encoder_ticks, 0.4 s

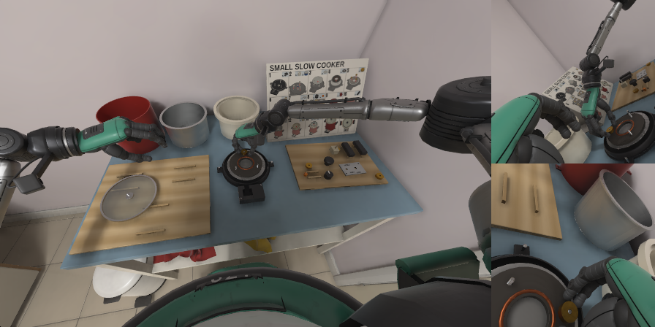R joints 90 42 -108 93 87 -33 -4, 522 -81 49, 1 -2 -100, 58 82 -1, 29, tips 15 25 125, 24 69 125, 6 69 125, -10 40 65, -22 40 59. L joints 8 42 5 115 105 -70 -54, 426 175 198, 20 -55 -81, -27 77 -58, 46, tips 15 -16 125, 24 -77 125, 6 -77 125, -10 -40 66, -21 -39 60. Torso joints 314. Base. Head -9 48. Camera 102 -12 513, 61 -10 -79, -16 -99 1
3071,2525,816,3108,3043,1668,2005,29,15,25,125,24,69,125,6,69,125,-10,40,65,-22,40,59,2135,2523,2109,3351,3237,1252,1435,46,15,-16,125,24,-77,125,6,-77,125,-10,-40,66,-21,-39,60,314,0,0,2048,1945,2599

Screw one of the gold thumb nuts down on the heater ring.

2934,2450,1033,2895,3316,1394,1350,29,15,25,125,24,68,125,6,68,125,-10,40,66,-21,39,60,2136,2524,2110,3352,3239,1251,1437,46,15,-16,125,24,-77,125,6,-76,125,-10,-40,66,-21,-39,60,313,0,0,2048,1945,2599
